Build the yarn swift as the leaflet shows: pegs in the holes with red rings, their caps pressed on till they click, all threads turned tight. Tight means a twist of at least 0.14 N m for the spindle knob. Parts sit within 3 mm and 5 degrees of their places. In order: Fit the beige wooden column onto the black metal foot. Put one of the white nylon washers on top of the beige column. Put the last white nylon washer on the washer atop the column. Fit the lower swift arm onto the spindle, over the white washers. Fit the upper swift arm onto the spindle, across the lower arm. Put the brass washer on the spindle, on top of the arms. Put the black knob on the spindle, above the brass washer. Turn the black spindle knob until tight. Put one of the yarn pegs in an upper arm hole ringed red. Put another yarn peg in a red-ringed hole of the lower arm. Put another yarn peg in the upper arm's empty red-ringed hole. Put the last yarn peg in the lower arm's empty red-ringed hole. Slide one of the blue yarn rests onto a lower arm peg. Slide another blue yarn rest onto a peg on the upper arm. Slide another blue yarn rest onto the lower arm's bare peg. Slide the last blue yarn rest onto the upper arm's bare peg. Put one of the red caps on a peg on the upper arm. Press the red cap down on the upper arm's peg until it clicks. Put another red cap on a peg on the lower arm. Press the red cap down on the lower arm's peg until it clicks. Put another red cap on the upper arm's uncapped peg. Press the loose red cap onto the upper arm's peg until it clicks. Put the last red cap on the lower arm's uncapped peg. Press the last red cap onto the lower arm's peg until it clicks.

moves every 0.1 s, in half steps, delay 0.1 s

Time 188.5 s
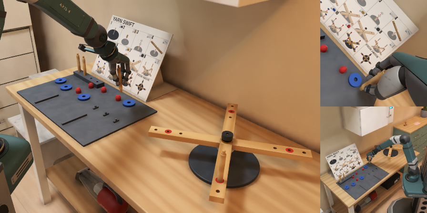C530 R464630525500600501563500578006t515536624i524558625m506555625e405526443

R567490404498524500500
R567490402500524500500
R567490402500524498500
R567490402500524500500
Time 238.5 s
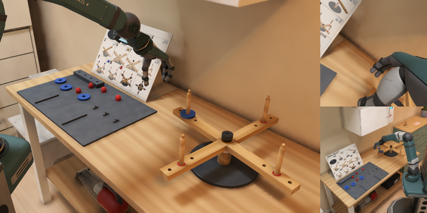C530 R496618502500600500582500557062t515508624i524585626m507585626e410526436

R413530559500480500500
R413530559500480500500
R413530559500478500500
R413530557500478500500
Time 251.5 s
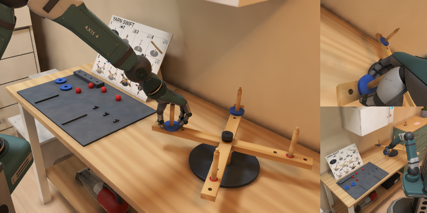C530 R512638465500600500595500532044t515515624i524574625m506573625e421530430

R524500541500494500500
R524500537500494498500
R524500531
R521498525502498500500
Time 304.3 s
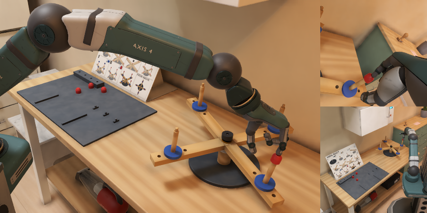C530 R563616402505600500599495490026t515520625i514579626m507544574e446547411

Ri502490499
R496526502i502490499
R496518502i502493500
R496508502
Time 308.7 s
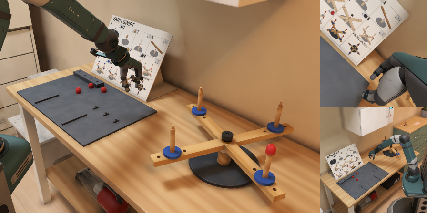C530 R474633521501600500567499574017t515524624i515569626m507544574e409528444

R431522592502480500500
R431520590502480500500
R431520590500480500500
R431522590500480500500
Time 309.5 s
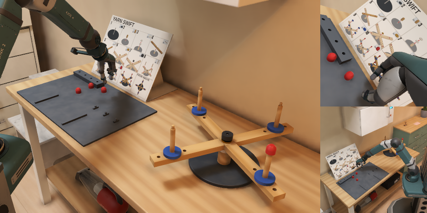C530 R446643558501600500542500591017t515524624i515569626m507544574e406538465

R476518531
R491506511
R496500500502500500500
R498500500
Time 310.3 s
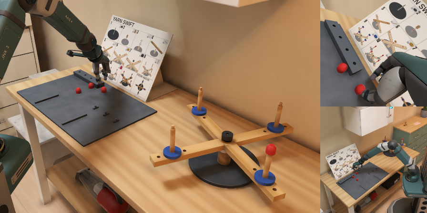C530 R440648565500600500538499593017t515524624i515569626m507544574e406543471

R500542500
R500534500
R500524500
R500514500
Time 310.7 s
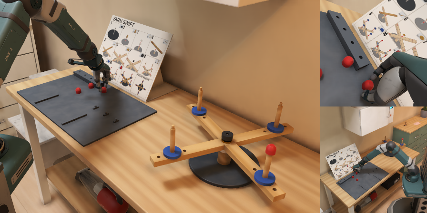C530 R440656565500600500538500593017t515524624i515569626m507544574e407547475

hold
hold
Rt500504501i500495500
hold
Rt500505500i500494500
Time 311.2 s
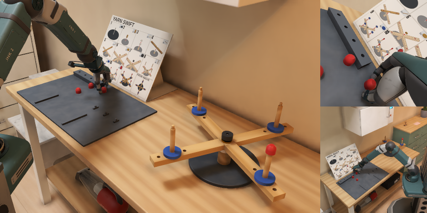C530 R440658565500600501538499593016t515525624i515568626m507544574e407548476

Rt499506500i500494500
Rt499506500i500494500
Rt500502499i500497499
Rt501505498i501494498m500500498
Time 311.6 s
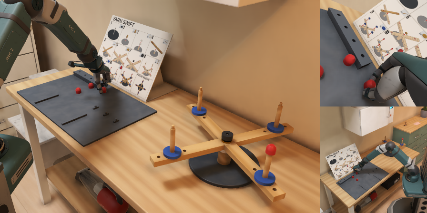C530 R440658565500600500538499593010t515529625i515563626m507544574e407547476

Rt501507497i501492497m500500497
R502498498t501508498
R506484492500502500500i501492498m500500497
R511466479500504500500m500500497
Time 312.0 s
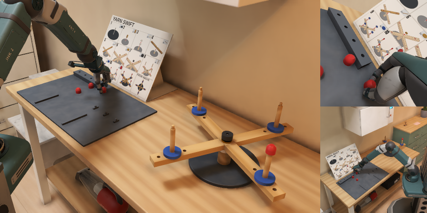C530 R440658565500600500538499593009t515529624i515562625m507544572e407547475

R522460457500508500500
R533462434500510500500m500500497
R542464420500514500500
R545466411498516500500m500500497
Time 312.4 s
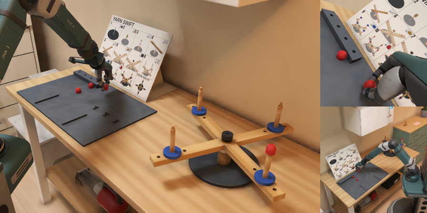C530 R445651556500600501543499590009t515529624i515562626m507544569e407540468

R549468407498516500500
R551468407498518500500m500500497
R551468407498518500500
R551466405498520500500
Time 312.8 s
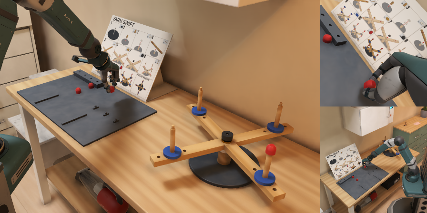C530 R454644537500600501554499584009t515529624i515562626m507544566e407532455

R551466405500520500500
R551468405500520500500
R551470403498522500500
R553468403498522500500
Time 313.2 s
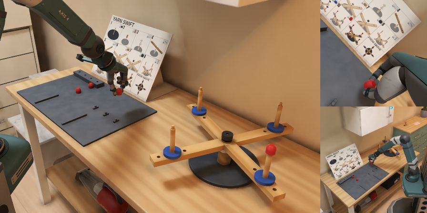C530 R464636517500600501565499576009t515529624i515562626m507544564e405526442

R553468403498522500500
R553468403498524500500
R553468403498524500500
R553466403498524500500
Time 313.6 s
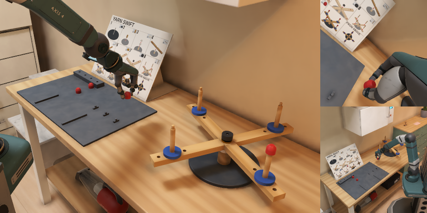C530 R474630497500600501578499563009t515529624i515562626m507544564e401523431

R553468401498526500500
R553468401498526500500
R553468401498526500500
R553468401498526498500
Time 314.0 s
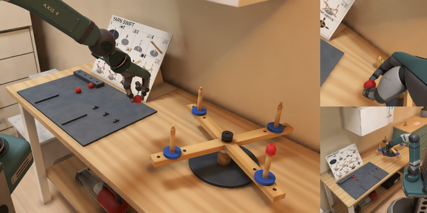C530 R483623480500600501587500550009t515529624i515562626m507544564e397521424

R553466399498526498500
R553466399498524500500
R551468399498524500500
R551468401500524500500
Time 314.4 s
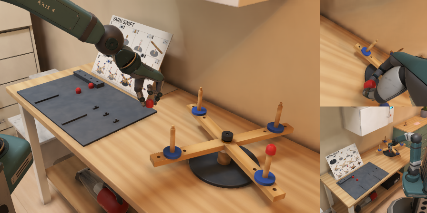C530 R495616458500600501595500530009t515529624i515562626m507544564e395521421

R549468403500524498500
R547472407498522498500
R542484418498518500500
R533496434498514500500
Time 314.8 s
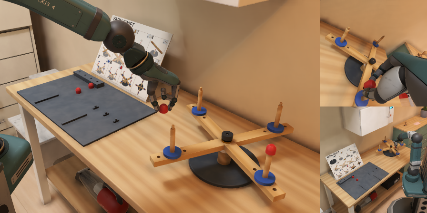C530 R505609439501600501599499514009t515529624i515562626m507544564e396521419

R518500459
R507500482
R502500494
hold
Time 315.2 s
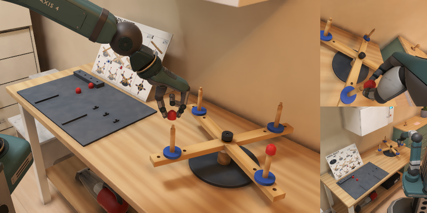C530 R509609430500600500600500507009t515529624i515562626m507544564e399521418

R500500498500502500500
hold
R502506500
R504514502500500500500
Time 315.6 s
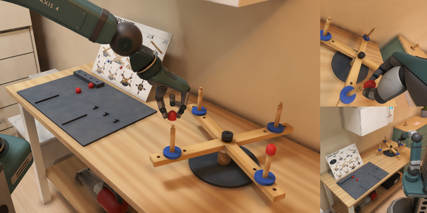C530 R509609430500600500600500507009t515529624i515562626m507544564e399521418

R504520504
R504520504
R502516502
R500512500
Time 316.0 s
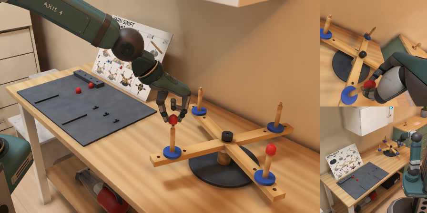C530 R510612430500600500600500507009t515529624i515562626m507544564e402522419

R500510500
R500508500
R500508500
R500508500
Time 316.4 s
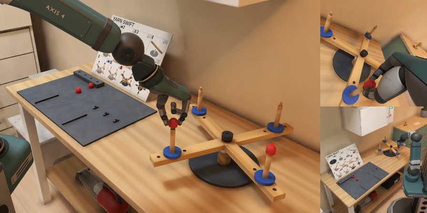C530 R510615430500600500600500507009t515529624i515562626m507544564e403522419

R500510500
R500510500
R500506500
hold
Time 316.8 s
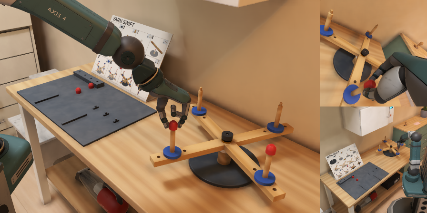C530 R510617430500600500600500507009t515529624i515562626m507544564e404522419

hold
R505502488500504500500
R511500475500506500500
R514500469500508500500
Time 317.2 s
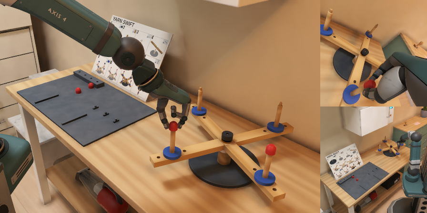C530 R510617429500600500600499506009t515529624i515562626m507544564e404522419

R518500465500508500500
R522500463500508500500
R526500459500508500500
R530500458500508500500
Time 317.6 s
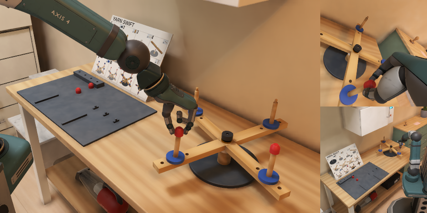C530 R514617422500600501600500500009t515529624i515561626m507544564e407523417

R534502458500508500500
R538502460500508500500
R542500460500508498500
R546500464500506498500
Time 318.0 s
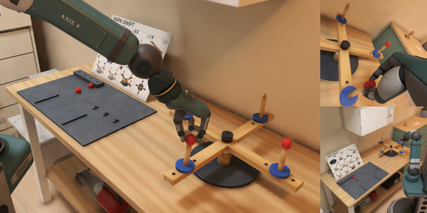C530 R521617414500600501600500494009t515529624i515561626m507544564e414525416

R548500465500506500500
R550500469
R553500471500504498500
R555500475
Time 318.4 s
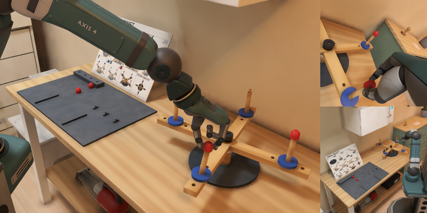C530 R532617407500600501599500489009t515529624i515561626m507544564e422529413

R557500481500502498500
R557500487
R558500491
R558500495
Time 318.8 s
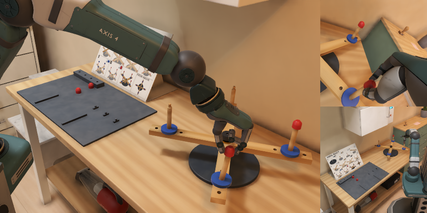C530 R544617403500600501599500488009t515529624i515561626m507544564e432535412

R556502499
R552502503500498500500
R550500507
R549500509500498498500
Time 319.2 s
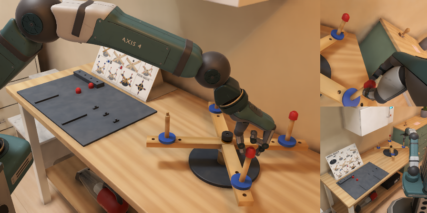C530 R556617402500600501599500488009t515529624i515561626m507544564e442543411

R547500512500498498500
R541500514500498498500
R537500514500496498500
R533500514
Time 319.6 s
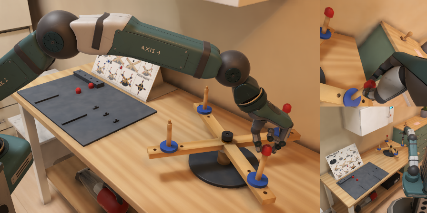C530 R566617404500600501599500490009t515529624i515561626m507544564e450552411

R529502515500498500500
R517502511
R506500504
hold
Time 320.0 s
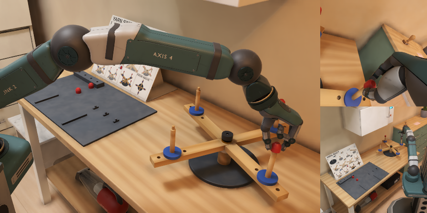C530 R572617407500600501600500492009t515529624i515561626m507544564e455558412

hold
Rt501505499i501494498
Rt500502500i500498500
Rt500499500i500501500
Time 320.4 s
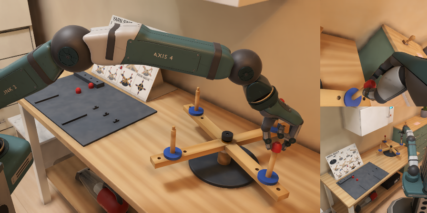C530 R572617407500600501600500492009t515529624i515561626m507544564e455559412

Rt500497500i500503500
Rt500495500i500505500
Rt500489500i500513500m500499504
Rt500494500i500510500m500500504
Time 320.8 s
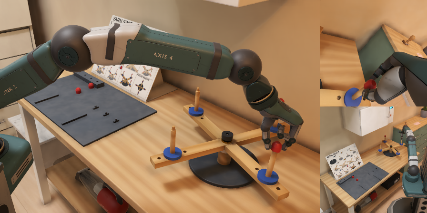C530 R572617407500600501600500492014t515526625i515564626m507544564e455559412

Rm499500506
Rm499500506
hold
Ri500499500m500500503
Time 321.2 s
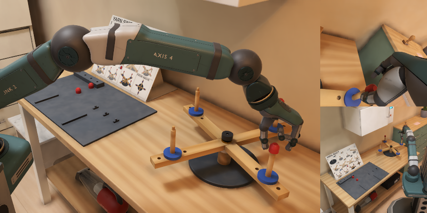C530 R572617407500600501600500492024t515519624i515574626m506543571e455559412

R500498500
R500494500
R500480500m500500501
R496464500
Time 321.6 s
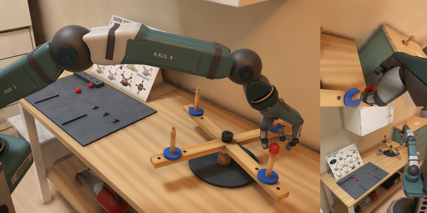C530 R572617407500600501600500492024t515519625i515574626m506543573e455558412

R480462497
R462470494
R456484492
R460496492
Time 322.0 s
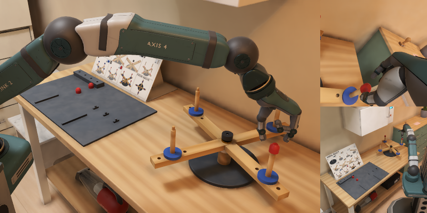C530 R570610407500600501600500491024t515519625i515574626m506543574e451553412

R478508495500500500500
R492512498
R500514498
R502516496
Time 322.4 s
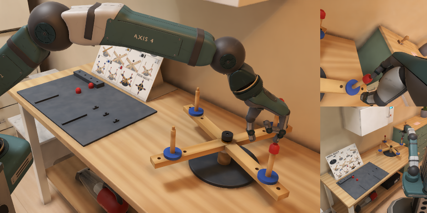C530 R563610405501600500600499491024t515519625i515574626m506543574e446547412

R502518494
R504518494500502500500
R504518494
R504518494
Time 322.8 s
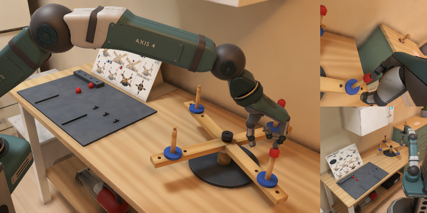C530 R563614404501600500600499490024t515519625i515574626m506543574e447548411

R502518494
R502520494
R500522496
R498524500i500500499
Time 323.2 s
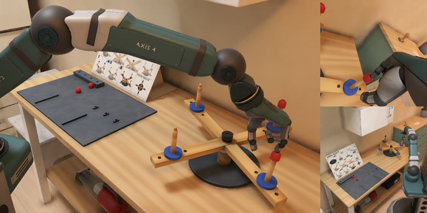C530 R564615403502600500599498490024t515519625i515574626m506543574e447549411

R498526500
R500528500
R498528500i500500501
R498528500
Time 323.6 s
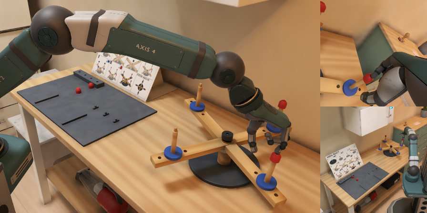C530 R564617403503600500599497490024t515519625i515574624m506543574e447549411

R498528500
R498530500
hold
hold
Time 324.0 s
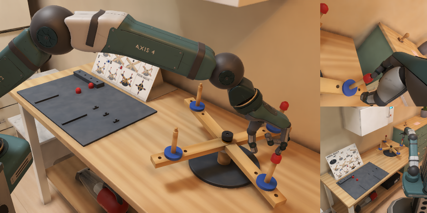C530 R564617403504600500599496490024t515519625i514574625m506543574e447549411

R498518502i501499502
R498508502
R496500504
R494492506i501498500
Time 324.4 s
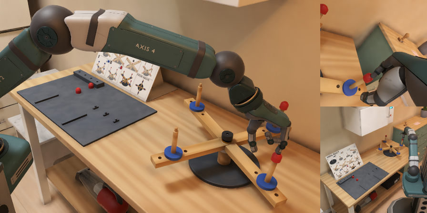C530 R564616403503600500599497490024t515519625i515575626m506543574e447548411

R496486508
R497482510500498504500
R496478508i500499500
R496476506
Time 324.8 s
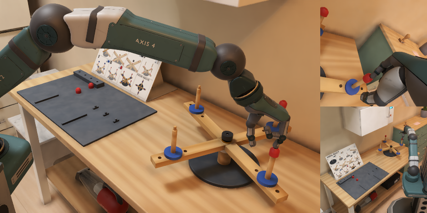C530 R563612405501600500600499491024t515519625i516573626m506543574e446548412

R498476504i500499499
R500478502i499500499
R500486500
Ri499501500
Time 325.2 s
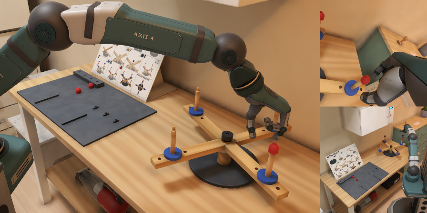C530 R563608405500600500600500491023t515519625i515573625m506543574e446547412

Ri500501500
hold
Rt500503500i500498500
R485496515500498500500t500505499i500496499
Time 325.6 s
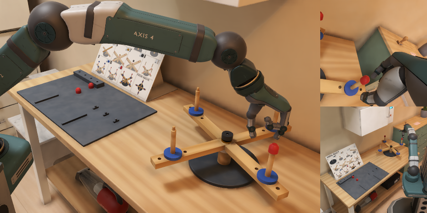C530 R563607405500600500600500491024t515519625i515574625m506543574e446547412

R466490536500494500500t500502500i500499500
R447492557500490500500t500506499i500494499
R433504568500490500500t500499500i500501500
R430514574500488500500t500505499i500496499
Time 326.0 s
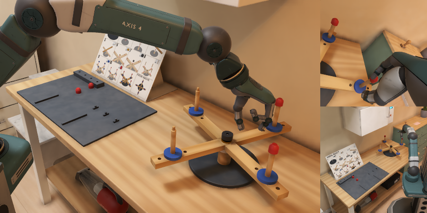C530 R554607414501600500600499496017t515524624i515569625m506543574e439541414

R428518576500486500500t500499501i500502501
R428520578500486502500t500504500i500497500m500500499
R428518580500486502500t501511498i501489498m500500497
R428518580500486502500t500499500i500499500m500501500
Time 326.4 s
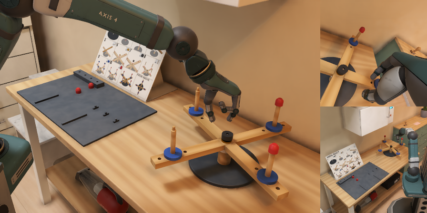C530 R539611430501600500600499506015t515526624i515569625m506543574e427532419

R428518580500484502500m500500501
R428520580500484502500
R428520580500482500500m500500501
R428518580500482500500
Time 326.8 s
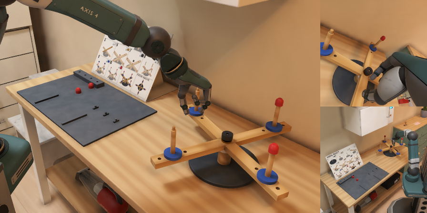C530 R523615446501600500598499518016t515525624i516568625m506543574e417527423

R428518580500482502500
R428518580500482502500
R426520582500480502500
R426520582500478500500
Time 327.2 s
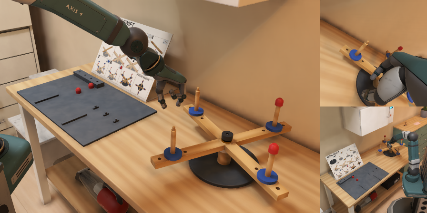C530 R508619463501600500595499532016t515525624i516569625m506544574e409524425

R426518582500478500500
R426518582502478502500
R426518582502478502500
R424520582500476502500
